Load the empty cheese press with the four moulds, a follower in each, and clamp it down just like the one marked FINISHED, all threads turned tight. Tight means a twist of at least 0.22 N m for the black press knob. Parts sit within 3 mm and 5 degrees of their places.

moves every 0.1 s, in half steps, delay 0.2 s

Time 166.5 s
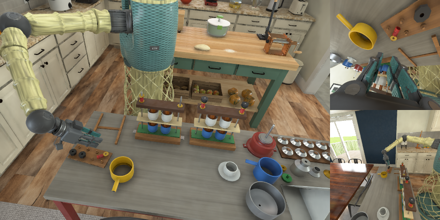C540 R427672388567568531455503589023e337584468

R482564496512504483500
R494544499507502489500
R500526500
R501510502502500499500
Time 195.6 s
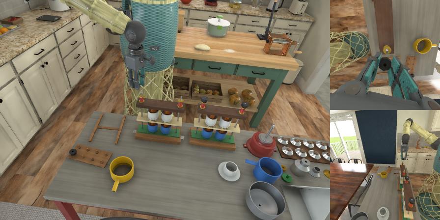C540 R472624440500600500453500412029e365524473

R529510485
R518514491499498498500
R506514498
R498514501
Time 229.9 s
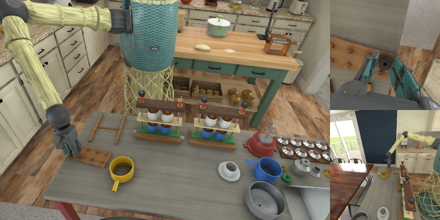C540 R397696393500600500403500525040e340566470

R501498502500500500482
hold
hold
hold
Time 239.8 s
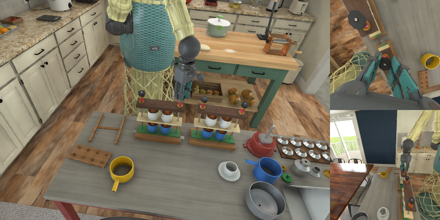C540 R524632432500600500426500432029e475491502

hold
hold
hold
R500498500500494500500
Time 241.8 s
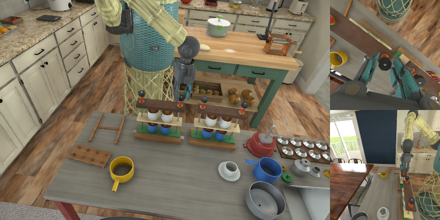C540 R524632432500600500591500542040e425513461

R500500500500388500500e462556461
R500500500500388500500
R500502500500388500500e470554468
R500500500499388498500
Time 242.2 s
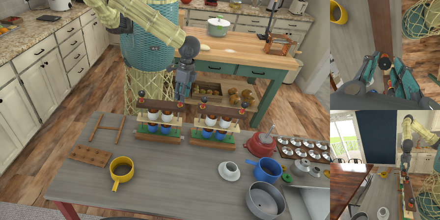C540 R524632432500600500530500596040e417525453

R500500500499390498500e475550474
R500500500500392500500
R501502502500392500500e483546478
R501500502500392500500
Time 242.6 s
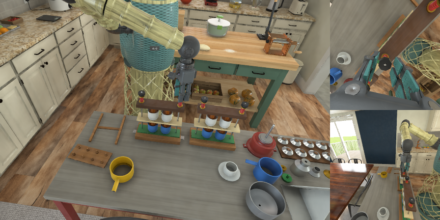C540 R524632432500600500450500587040e412535448

R500500500500392500500e485542481
R500500500500392500500e486542483
R500502500500394500500e488540484
R501500502500394500500
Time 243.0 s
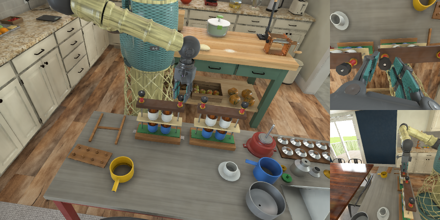C540 R524632432500600500403500525040e409544444

R501498502499392498500e490534487
R501500502499392498500e490538487
R500502500500412500500
R500500500500454500500
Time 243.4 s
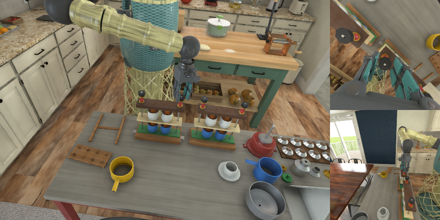C540 R524632432500600500415500448040e406552441

hold
hold
R500500500
R500502500500500500482
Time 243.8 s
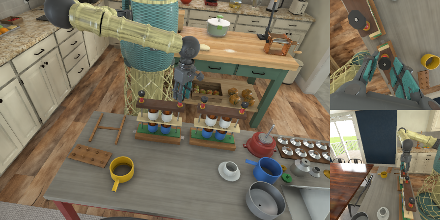C540 R524632432500600500427500432040e406553441

R500500500
hold
hold
R500498500500520500500e502502499
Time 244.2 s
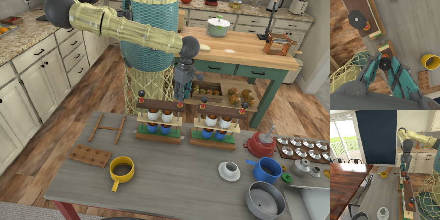C540 R524632432500600500427500432029e406553441

R500498500500560500500
R500498500500592500504e507472509
R500498500501606502500
R500498500501608502500e510466513
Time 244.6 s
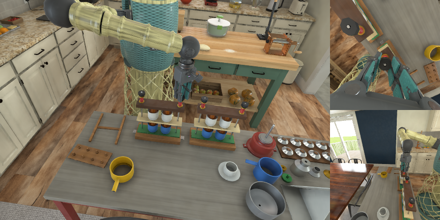C540 R524632432500600500407500464029e407550442

R500498500500608500500
R500498500500608500500e510462515
R500498500501610502500
R500498500501610502500e515460516
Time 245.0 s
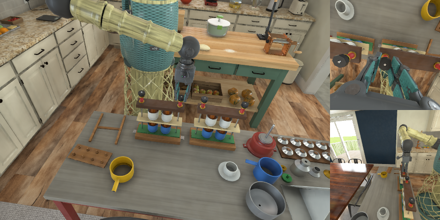C540 R524632432501600500409500542029e409543445

R500498500501608502500
R500498500501608502500e520458520
R500498500501610502500
R500498500501610502500e524456524
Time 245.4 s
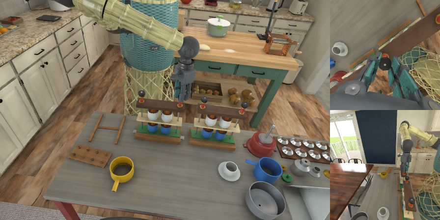C540 R524632432501600500467501595029e412534449

R500500500501610502500
R500500500501610502500e531452529
R500500500501612502500
R501500502503614500500e537450534
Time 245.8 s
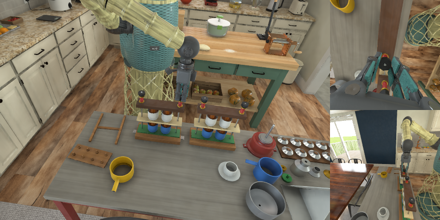C540 R524632432501600499537500593029e416526453

R501500502501614502500
R501500502501616502500e545448541
R501500502501618502500
R501500502501618502500e557448550
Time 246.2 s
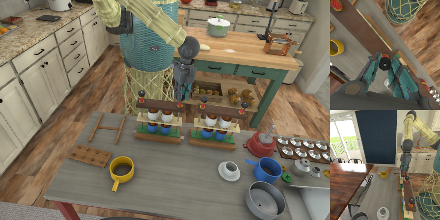C540 R524632432500600500597500523029e427512463

R501500502501620502500
R501500502501620502500e568450558
R501500502501620502500
R501500502500618503500e576460562
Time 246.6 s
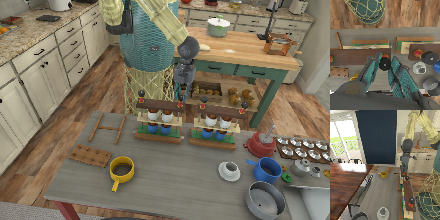C540 R524632432501600500579499439029e439501474

R501500502501618504500
R501500502502620503500e583472564
R501500502501620502500e583478564
R501500502501618502500
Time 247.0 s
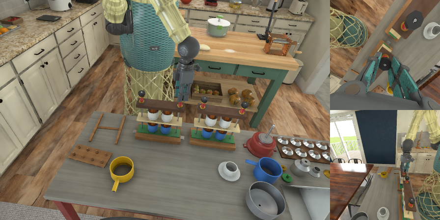C540 R524632432501600500503500400029e456493487

R501500502501614502500e581490561
R501500502500574503500
R501500502500528503500
hold
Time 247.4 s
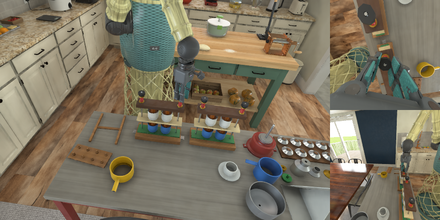C540 R524632432501600500436501423029e468491497

hold
R501500502500500500511
hold
hold
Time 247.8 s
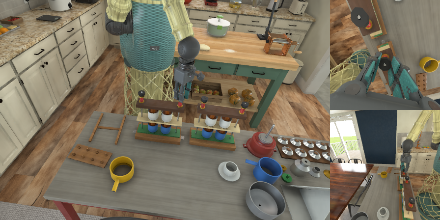C540 R524632432501600500431500427029e471491500

hold
R500500500500478500500
R500500500500434500500e452504461
R497500500500400500500
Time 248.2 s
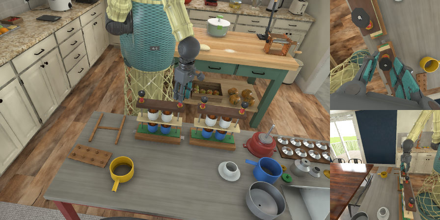C540 R525632432500600500436500423040e471491499

R497500500500388500500e421514438
R500500500500388500500
R503498500500388500500e424526438
R503500500500388500500
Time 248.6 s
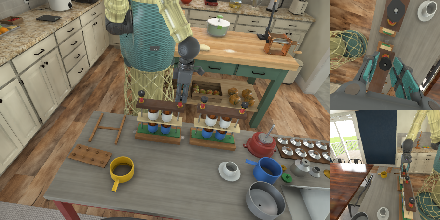C540 R524632432500600500509500400040e455494487

R500500500502388499500e425536440
R497500500502388499500e426542438
R499500498499388498500
R501500502499388498500e437548445
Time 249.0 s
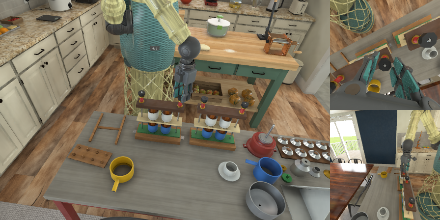C540 R524632432500600500580500440040e439501474

R502500503500388500500
R500500500500388500500e445556449
R499500498500388500500
R500500500500388500500e455556456
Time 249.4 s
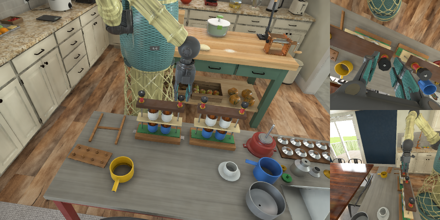C540 R524632432500600500598500519040e427512463

R501500502500388500500
R501500502500388500500e463556463
R500500500500388500500
R500502500500388500500e471552469
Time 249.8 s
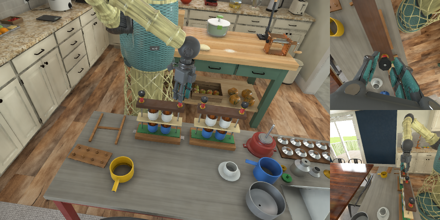C540 R524632432500600500552500586040e418523454

R501500502500388500500
R501500502500388500500e475550474
R500500500499390498500
R500502500500392500500e481544479
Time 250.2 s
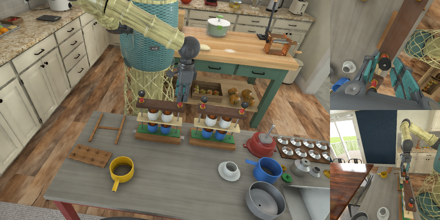C540 R524632432500600500471500596040e413534449

R500500500500392500500
R503500500500392500500e485542481
R501500502500392500500
R500500500500394500500e488540484
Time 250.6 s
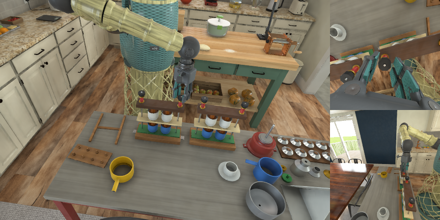C540 R524632432500600500411500546040e409543444

R500500500500394500500
R500500500500392500500e490536487
R501498502499392498500
R501502502500398500500e491534489
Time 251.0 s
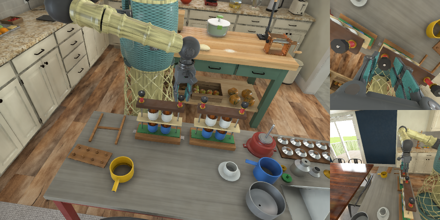C540 R524632432500600500405500468040e407550442

R500500500500432500500
hold
R500498500500496500500
hold
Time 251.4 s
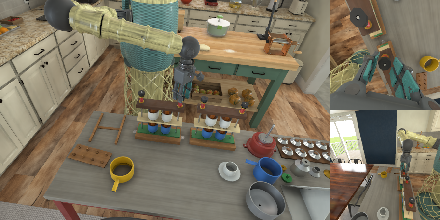C540 R524632432500600500432500427040e406555440

R501500502500500500482
hold
hold
hold
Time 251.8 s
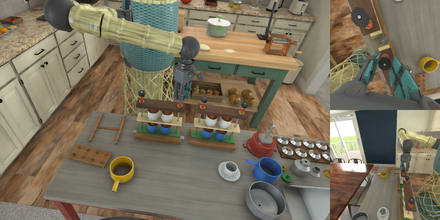C540 R524632432500600500432500426029e406555440

R500500500500506500500
R500500500500540500500e502490503
R500500500500578500504
R500500500500600500500e507472509
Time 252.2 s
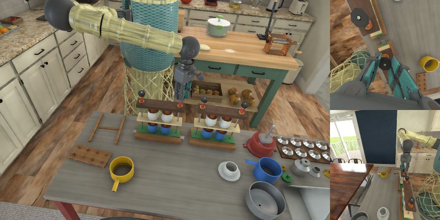C540 R524632432500600500424500435029e406554440

R500500500501606502500
R500500500501606502500e509468511
R500500500500606500500
R500500500500608500500e511464514
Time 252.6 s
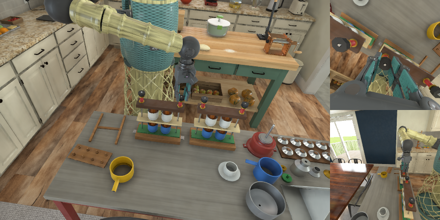C540 R524632432500600500400500505029e408547443

R500500500501610502500
R500500500501610502500e514460517
R500500500501608502500
R500500500501608502500e520458520
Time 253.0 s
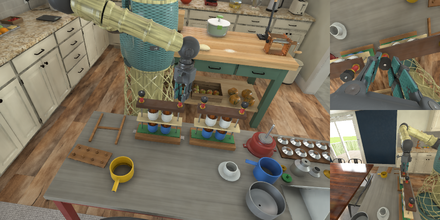C540 R524632432501600500434501575029e410539446

R500500500501610502500e522458521
R500500500501610502500
R500500500501610502500e527454525
R500500500501612502500
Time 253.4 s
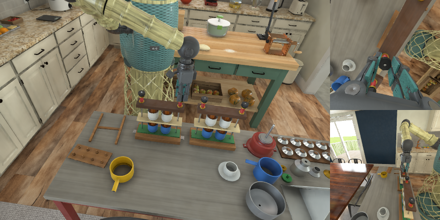C540 R524632432501600500509500600029e414529451

R500500500501614502500e533450530
R501500502501616502500
R501500502501616502500e542448538
R501500502501616502500
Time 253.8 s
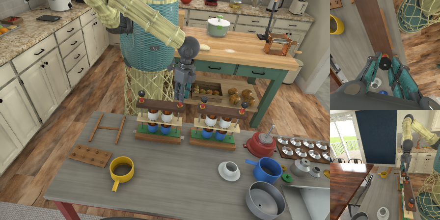C540 R524633432500600500580500559029e421518458

R501502502501618502500e551446546
R501502502501620502500
R501502502501620502500e562448553
R501502502501620502500
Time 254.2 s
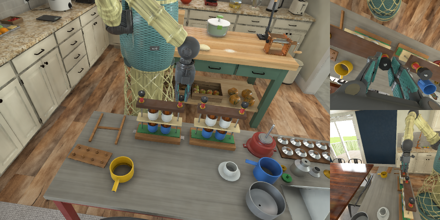C540 R524633432501600500597499476029e432507467

R501502502501620502500e572454560
R501502502500620503500e576460562
R501502502501620504500
R501502502502620503500e583470564
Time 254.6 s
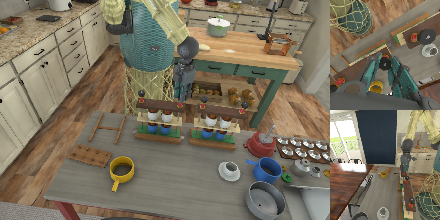C540 R524633432501600500543499410029e446497480

R501502502501620502500e582476563
R501502502500620503500
R501502502500602503500e574490556
R501502502500556503500
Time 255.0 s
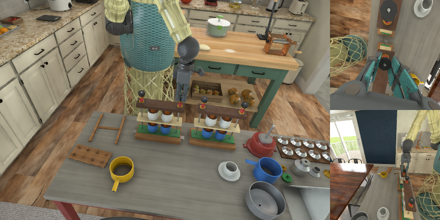C540 R524632432501600500456501410029e463492493

hold
hold
R501502502500498500511
hold
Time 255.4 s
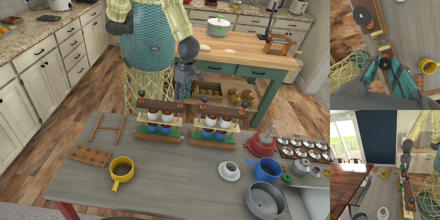C540 R524632432500600500435500424029e468491497

hold
hold
R500498500500496500500
R500498500500462500500
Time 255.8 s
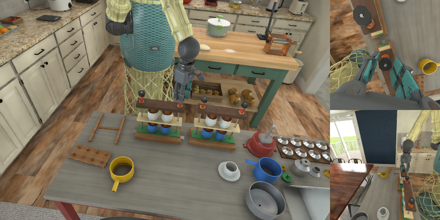C540 R524633432500600500435500424040e468491497

R500500500500418500500
R499500498500394500500e429514441
R500500500500388500500
R498500501500388500500e422526436
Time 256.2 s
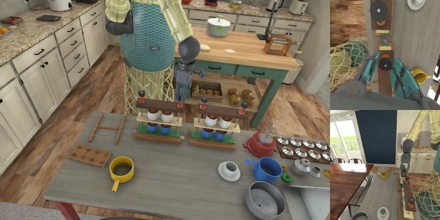C540 R525633432500600500470500405040e463492493

R501500502499388498500
R500498500499388498500e425536440
R500500500500388500500
R500500500500388500500e433548441
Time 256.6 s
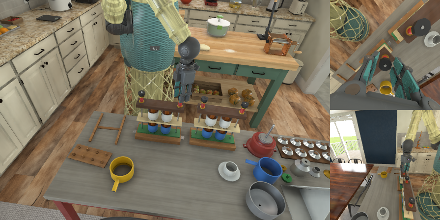C540 R524633432500600499560499420040e443499477

R500500500500388500500
R500500500500388500500e441552447
R500500500500388500500
R500500500500388500500e450556453
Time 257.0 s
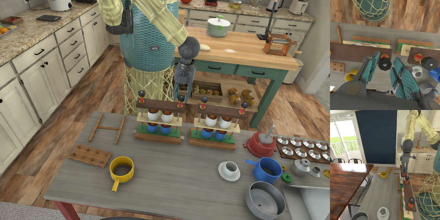C540 R524633432500600500600500491040e430509465

R501500502500388500500
R500500500500388500500e461556460
R500500500500388500500
R500502500500388500500e467554467
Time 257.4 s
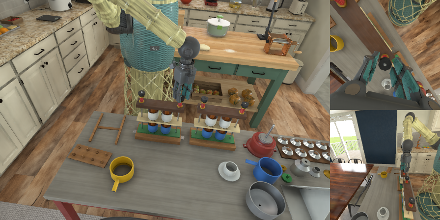C540 R524633432500600500574500568040e420521456

R501500502500388500500
R501500502500388500500e475552471
R501500502500390500500
R500502500500392500500e479548476
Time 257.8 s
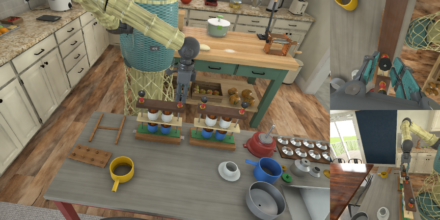C540 R524632432500600500500500600040e414531450

R500500500500394500500
R500500500500394500500e482544481
R501500502500392500500
R501500502500392500500e486542483
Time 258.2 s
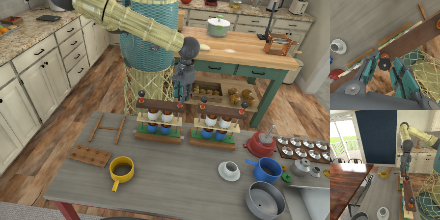C540 R524633432500600500428500570040e410541445

R503500500499392498500
R500502500500394500500e489538486
R498500501500394500500
R500500500500392500500e491534489
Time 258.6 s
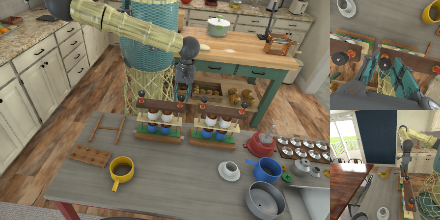C540 R524633432500600500400500497040e407549442

R501500502500392500500
R501500502500406500500e495530491
R500500500500446500500
R500500500500482500500
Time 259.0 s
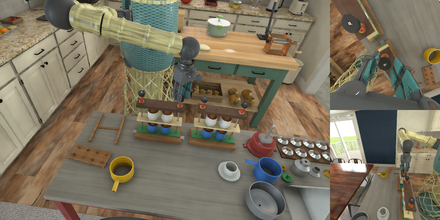C540 R524633432500600500430500429040e406555440

hold
hold
R500500500500500500482
R500500500
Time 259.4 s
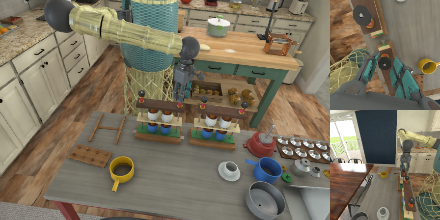C540 R524633432500600500436500423040e406556440

hold
hold
R500500500500514500500
R500500500500554500500e502486503
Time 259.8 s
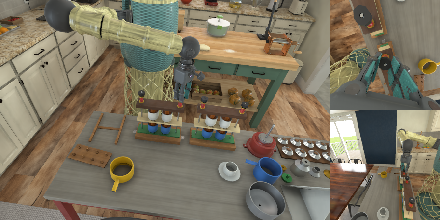C540 R524633432500600500436500423029e406556440

R500500500500590500504
R500500500500606500500e506468511
R500500500500610500500
R500500500500610500500e509468511
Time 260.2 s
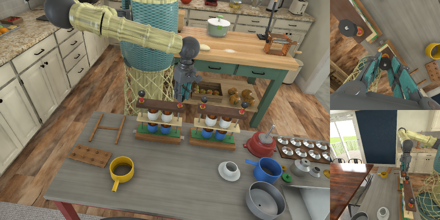C540 R524633432500600500405500469029e407551441

R500500500501608502500
R500500500501608502500e511464514
R500500500501608502500
R500500500501608502500e514460517
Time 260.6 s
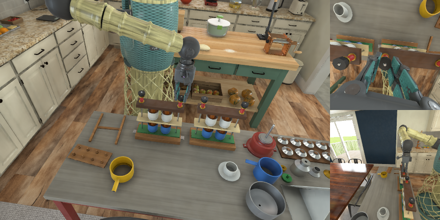C540 R524633432500600500412500547029e409544444

R500500500501610502500e515462516
R500500500501610502500e519460518
R500500500501608502500e522456521
R500500500501608502500e523456523
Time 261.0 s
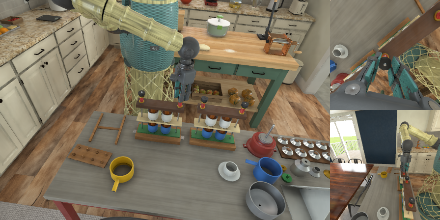C540 R524633432501600500472500596029e412535448

R500500500501612502500e527454525
R500500500501614502500
R501500502501614502500e535448531
R501500502501614502500
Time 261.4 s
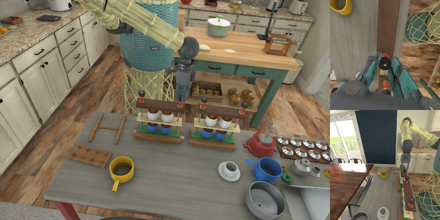C540 R524633432501600500551500586029e417525453

R501500502501616502500e541448536
R501500502501618502500
R501500502501620502500e551446546
R501502502501620502500
